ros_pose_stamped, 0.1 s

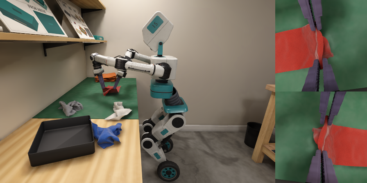R 443 97 73, 40 -6 -91, 0 -100 7, 4. L 544 95 73, -20 -7 -98, 1 100 -7, 9. Base. Camera 172 1336 443, 6 -95 -31, -100 -7 2
right_pose: {position: {x: 0.4428, y: 0.0968, z: 0.0734}, orientation: {x: 0.978, y: 0.006, z: 0.207, w: 0.034}}
right_gripper: {position: 0.0038}
left_pose: {position: {x: 0.5442, y: 0.0953, z: 0.0727}, orientation: {x: -0.007, y: -0.994, z: 0.034, w: 0.101}}
left_gripper: {position: 0.0095}
base: {forward: 0.0000, left: 0.0000, turn_left: 0.000}

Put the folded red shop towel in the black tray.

right_pose: {position: {x: 0.4426, y: 0.1062, z: 0.0554}, orientation: {x: 0.978, y: 0.010, z: 0.207, w: 0.033}}
right_gripper: {position: 0.0026}
left_pose: {position: {x: 0.5442, y: 0.0989, z: 0.0557}, orientation: {x: -0.003, y: -0.994, z: 0.034, w: 0.101}}
left_gripper: {position: 0.0049}
base: {forward: 0.0001, left: -0.0001, turn_left: 0.000}
